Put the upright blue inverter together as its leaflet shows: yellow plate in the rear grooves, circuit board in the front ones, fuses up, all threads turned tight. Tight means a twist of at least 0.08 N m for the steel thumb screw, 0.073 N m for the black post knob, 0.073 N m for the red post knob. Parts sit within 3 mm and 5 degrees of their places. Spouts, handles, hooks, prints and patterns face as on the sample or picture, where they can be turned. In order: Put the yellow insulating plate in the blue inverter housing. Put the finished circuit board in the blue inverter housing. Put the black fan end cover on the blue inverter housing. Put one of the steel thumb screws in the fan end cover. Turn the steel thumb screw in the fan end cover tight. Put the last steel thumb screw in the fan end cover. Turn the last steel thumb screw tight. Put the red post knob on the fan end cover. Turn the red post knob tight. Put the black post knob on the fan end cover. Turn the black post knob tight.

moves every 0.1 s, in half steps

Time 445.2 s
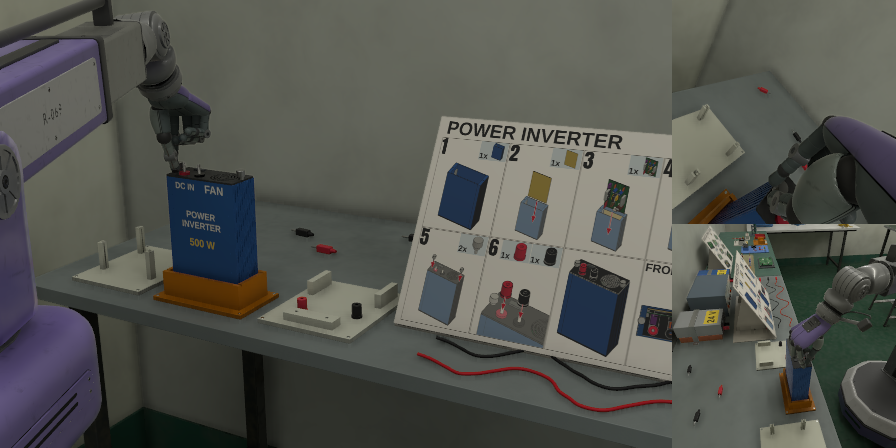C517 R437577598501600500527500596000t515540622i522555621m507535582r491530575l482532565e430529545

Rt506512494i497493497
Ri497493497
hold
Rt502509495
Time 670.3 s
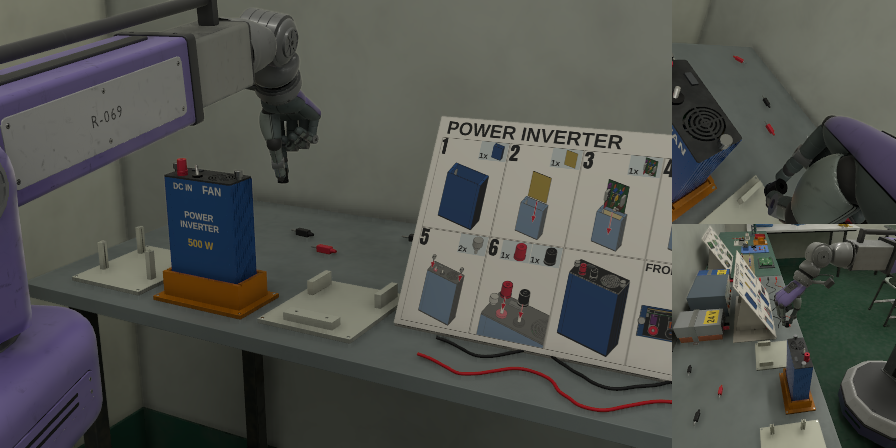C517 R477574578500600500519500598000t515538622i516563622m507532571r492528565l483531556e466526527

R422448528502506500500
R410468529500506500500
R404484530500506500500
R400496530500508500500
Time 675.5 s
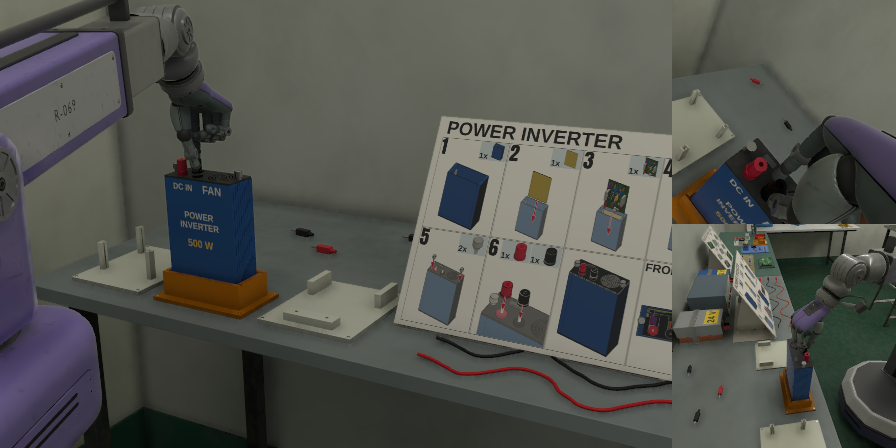C517 R446574588500600500527500596000t513537623i519562622m507535579r492531574l483531564e438527536

Ri498487496
hold
Rt502501499i498501500
Rt500498499i499504500
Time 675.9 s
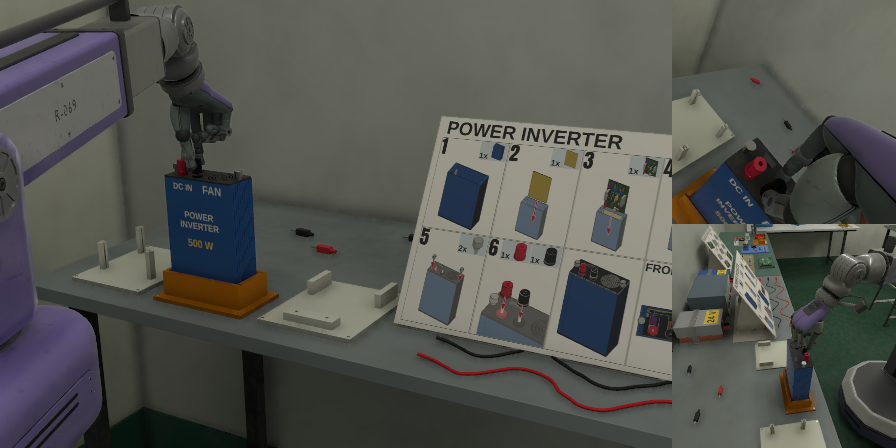C517 R446574588500600500527500596000t518536623i516563622m507535580r491531574l483531564e438527536

Rt500497499i499505501
Rt498497499i501503500
Rt493499500i506501501
Rt488502500i511497500
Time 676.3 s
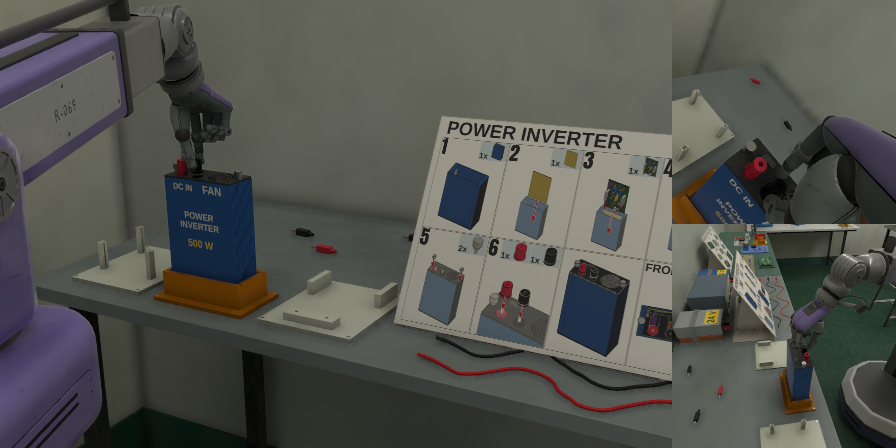C517 R446574588500600500527500596003t514533622i519567623m507535580r491531574l483531564e438527536

Rt488505500i511495500
Rt494507500i506494499
Rt501510499i499491498
Rt508513497i495488497
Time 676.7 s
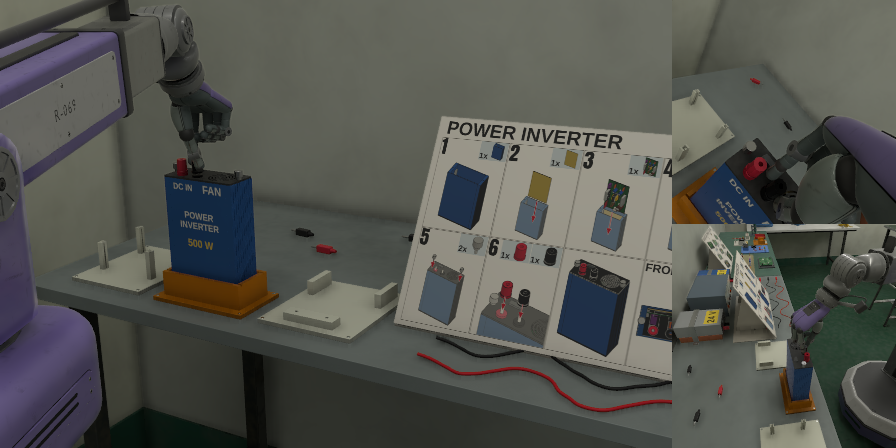C517 R446574588500600500527500596000t506539622i526558622m507536580r491531574l483531564e438527536

Rt510515496i495488496
Rt510511497i496492498
Rt510511497
Rt510512496i496492498
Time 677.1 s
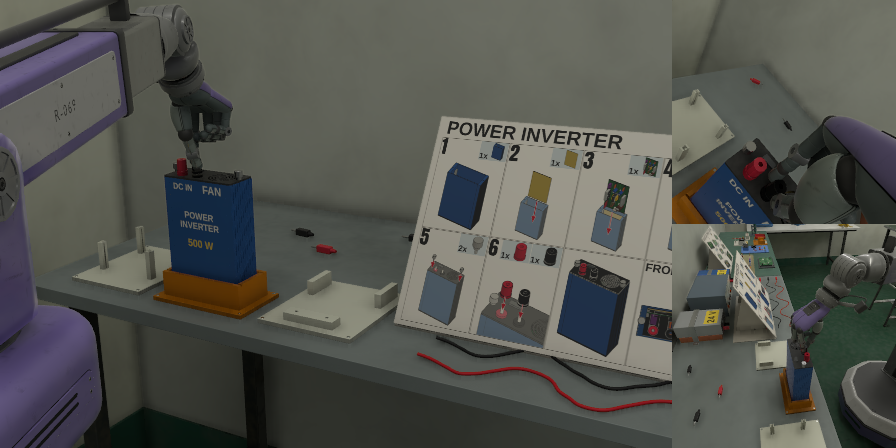C517 R446574589500600500527500596000t509538623i523559622m507536580r491531574l483531564e438527536

Rt509512495i496491497
Rt510513494
Rt509514494i497489497
Rt508515494
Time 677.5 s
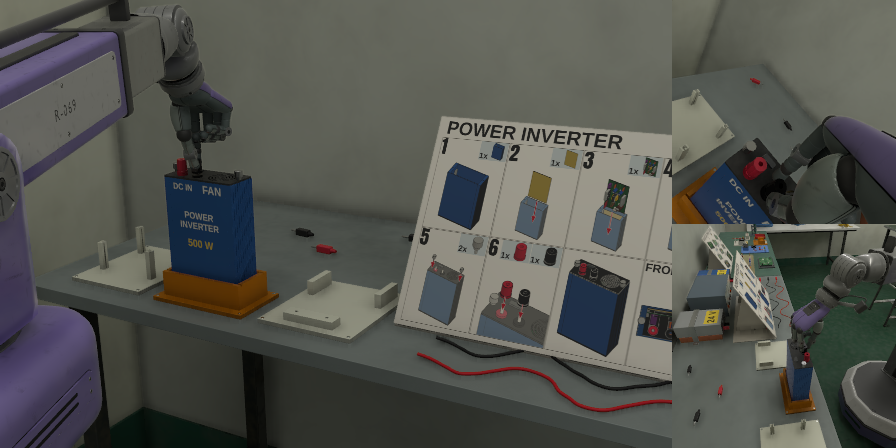C517 R446574588500600500527500596000t514537623i519562622m507535580r491531574l483531564e438527536

Rt507515494
Ri500487496
Rt503499499i498503500
Rt502496499i498505500
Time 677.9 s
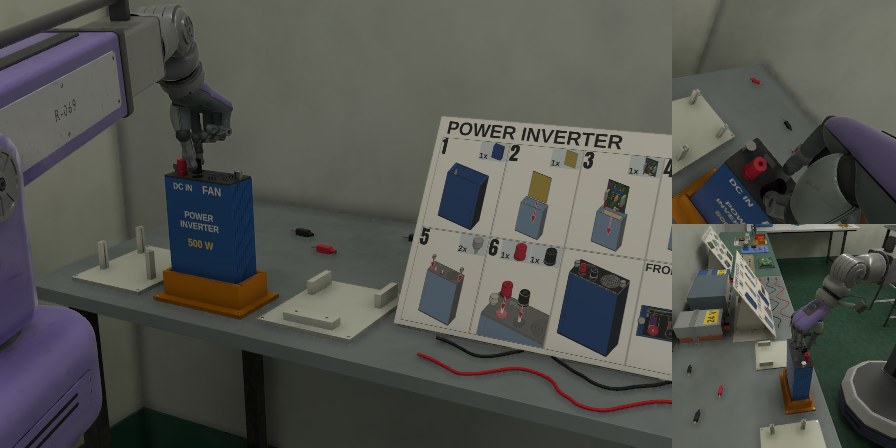C517 R446574588500600500527500596000t517536623i516564622m507535580r491531574l483531564e438527536

Rt501496499
Rt495498500i503503501
Rt490501500i509499501
Rt488504500i512496500
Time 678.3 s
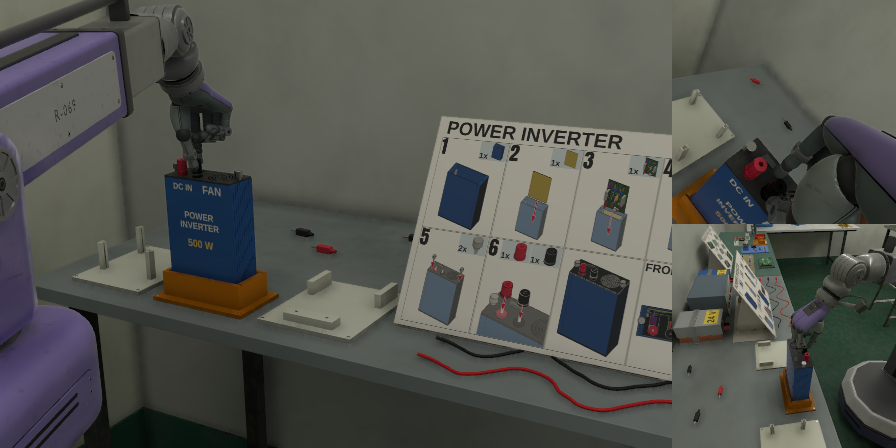C517 R446574588500600500527500596001t511534622i522566623m507535580r491531574l483531564e438527536

Rt491506499i508494499
Rt498508499i502493498
Rt506512498i497489497
Rt509514497i495487497
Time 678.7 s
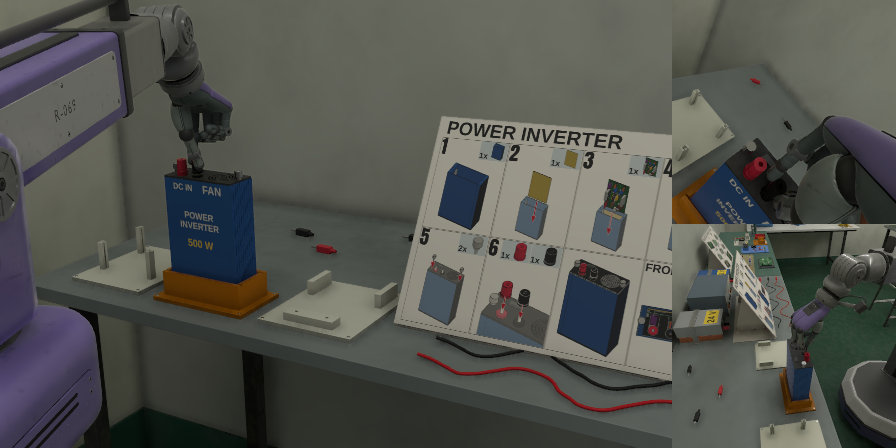C517 R446574588500600500527500596000t507539622i526558622m507536580r491531574l483531564e438527536

Rt510511498i495491498
Rt510510497
Rt510511496
Rt510512495i497491497
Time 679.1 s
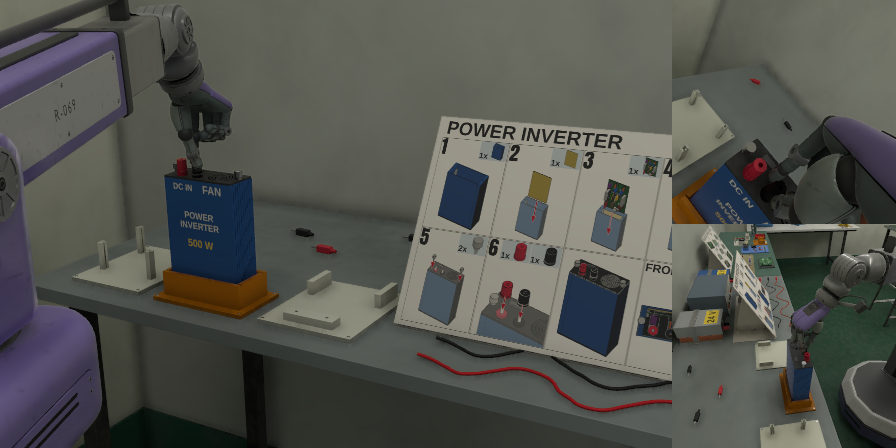C517 R446574589500600500527500596000t509538623i523558622m507536580r491531574l483531564e438526536

Rt511513495i497491497
Ri496490497
Rt510514494i497488496
Ri498487496
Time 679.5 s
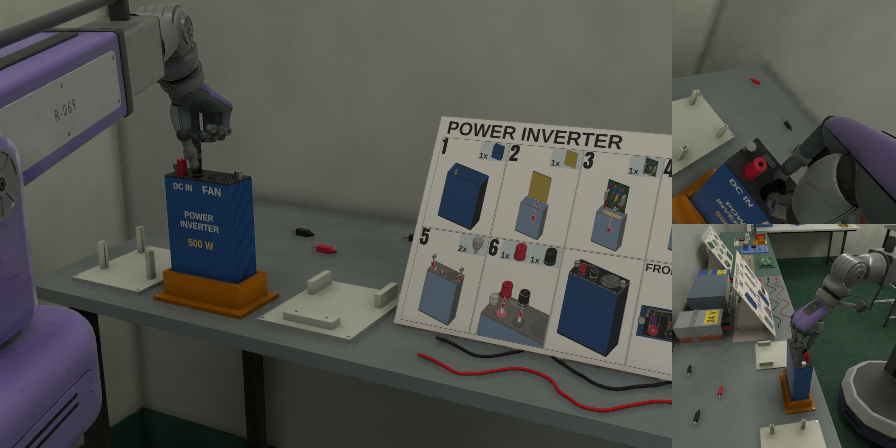C517 R446574588500600500527500596000t514537623i518562622m507535580r491531574l483531564e438526536

hold
Rt503500499i498501500
Rt503497499i498504500
Rt503497499i499505500
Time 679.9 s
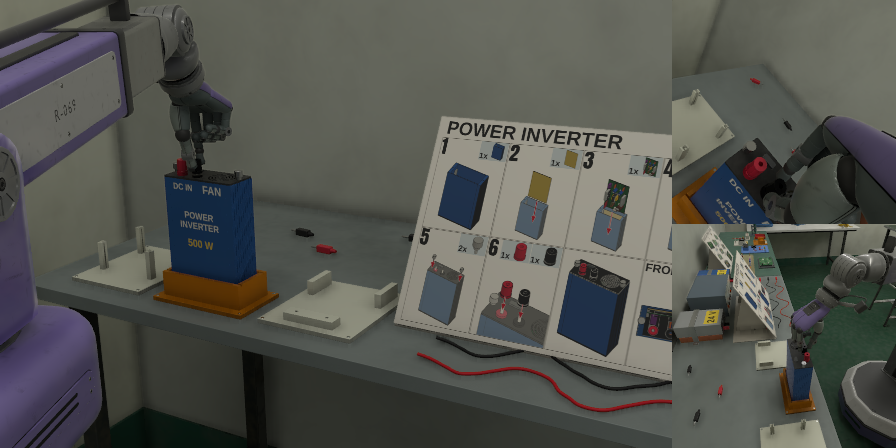C517 R446574588500600500527500596000t517535622i515565622m507535580r491531574l483531564e438527536

Rt499498500i502503501
Rt492500500i507501501
Rt488503500i511497500
Rt488505500i510495500
